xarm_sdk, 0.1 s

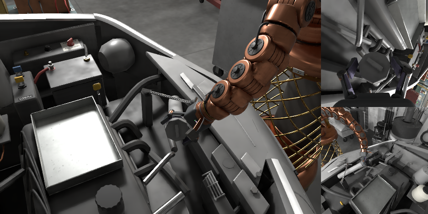R 743 154 216, 49 -41 -77, 48 -61 63, 86. Camera 1042 670 873, -32 -66 -68, -90 44 0
arm.set_servo_cartesian([742.8, 154.4, 215.8, 140.7, -5.4, 43.1])
arm.set_gripper_position(758)

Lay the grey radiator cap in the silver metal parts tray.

arm.set_servo_cartesian([743.2, 152.2, 217.6, 132.6, -7.1, 38.4])
